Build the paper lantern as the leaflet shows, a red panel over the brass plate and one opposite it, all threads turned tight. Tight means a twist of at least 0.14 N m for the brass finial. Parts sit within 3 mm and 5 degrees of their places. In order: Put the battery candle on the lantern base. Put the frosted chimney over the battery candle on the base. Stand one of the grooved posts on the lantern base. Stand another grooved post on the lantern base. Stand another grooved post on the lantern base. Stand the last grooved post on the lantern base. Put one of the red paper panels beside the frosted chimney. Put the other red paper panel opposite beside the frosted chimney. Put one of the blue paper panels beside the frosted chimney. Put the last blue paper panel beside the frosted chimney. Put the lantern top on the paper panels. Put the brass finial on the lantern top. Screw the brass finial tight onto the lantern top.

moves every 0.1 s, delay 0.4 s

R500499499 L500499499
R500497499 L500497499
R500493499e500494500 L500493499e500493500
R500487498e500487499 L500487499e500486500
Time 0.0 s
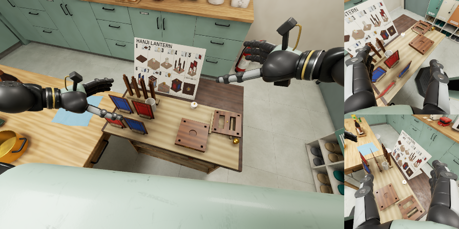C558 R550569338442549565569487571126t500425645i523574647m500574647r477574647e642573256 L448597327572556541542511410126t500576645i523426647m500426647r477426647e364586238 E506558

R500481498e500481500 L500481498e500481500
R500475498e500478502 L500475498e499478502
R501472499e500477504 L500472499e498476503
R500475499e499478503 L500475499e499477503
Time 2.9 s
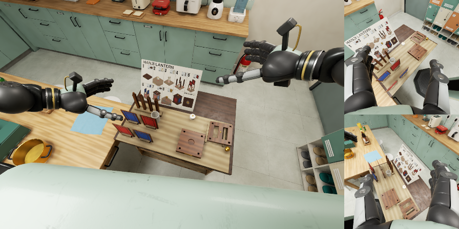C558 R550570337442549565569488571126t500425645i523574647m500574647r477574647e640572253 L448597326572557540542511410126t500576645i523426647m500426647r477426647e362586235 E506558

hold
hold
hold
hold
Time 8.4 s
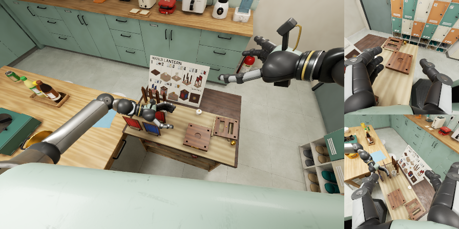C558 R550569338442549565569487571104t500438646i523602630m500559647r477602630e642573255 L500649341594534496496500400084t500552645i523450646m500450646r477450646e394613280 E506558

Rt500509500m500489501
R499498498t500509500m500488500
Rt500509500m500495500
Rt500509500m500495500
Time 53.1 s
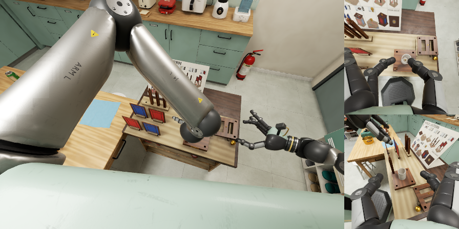C558 R580639314422538550554499584085t500448645i523600631m500550647r477600631e646550227 L529637331522577560595498467026t500523645i523398629m500479646r477397629e471535326 E506558

L480500525497501497500e449514505
L477500527498501497500e447515501
L473500529499500497500e447515497
L469499530500500497500e446516494
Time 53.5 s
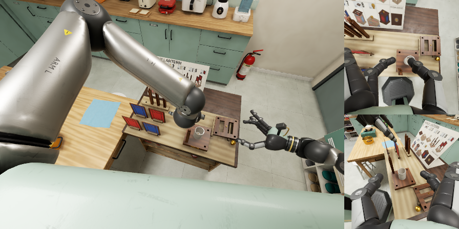C558 R580639314422539550554499584085t500448645i523600631m500550647r477600631e646550227 L524638340524581554594495467026t500523645i523398629m500479646r477397629e453539331 E506558

L465498532501500498500e446517489
L461499531502500498500e447516485
L458498530504500498500e449512482
L455497529505499499500e453511479
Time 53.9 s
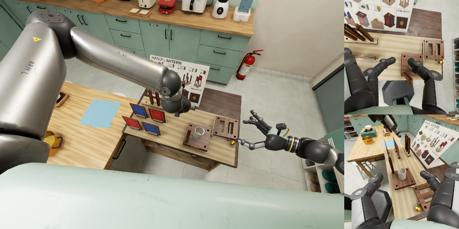C558 R581639314422539550554499584085t500448645i523600631m500550647r477600631e647550227 L515639352527582551594490467026t500523645i523398629m500479646r477397629e431545331 E506558

L454498526505499501500e458511479
L453498525505499501500e461509477
L454498521505499501500e467509475
L455498518505498502500e470508477
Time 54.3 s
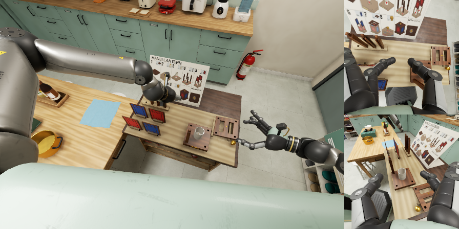C558 R581639314422539550554499584085t500448645i523600631m500550647r477600631e647550227 L499638366529579553594488467026t500523645i523398629m500479646r477397629e408551325 E506558

L458498514505498502500e476506478
L463498511505499502500e479504480
L468498509504499503500e484504484
L475498506503499502500
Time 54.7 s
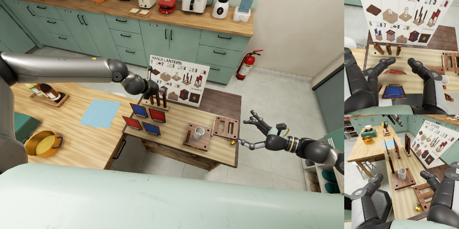C558 R581639314422539550554499584085t500448645i523600631m500550647r477600631e647550227 L480637377527576559594492467026t500523645i523398629m500479646r477397629e391555315 E506558

L482498504502499501500
L489499501501499501500
L496499500
hold
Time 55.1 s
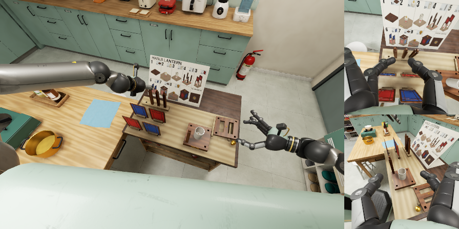C558 R581639314422539550554499584085t500448645i523600631m500550647r477600631e647550227 L464637383523573565595498469026t500523645i523398629m500479646r477397629e381557306 E506558

hold
hold
L501506502
L502516506
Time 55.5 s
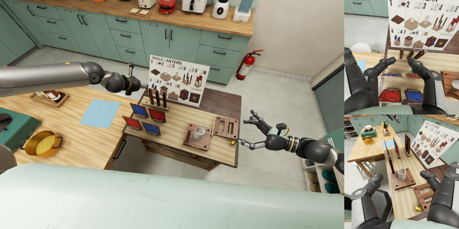C558 R581639314422539550554499584085t500448645i523600631m500550647r477600631e647550227 L459636385521572566595500470026t500523645i523398629m500479646r477397629e379557304 E506558

L503532508
L502544510
L503549511
L503544512
L503531510
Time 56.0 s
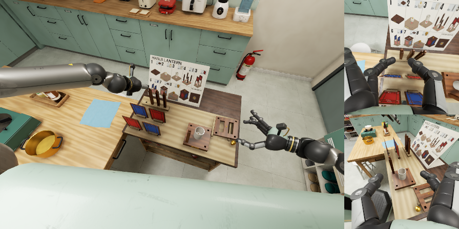C558 R581639314422539550554499584085t500448645i523600631m500550647r477600631e647550227 L459639386521572566595500470026t500523645i523398629m500479646r477397629e380558305 E506558

L502517507
L501507504
hold
hold
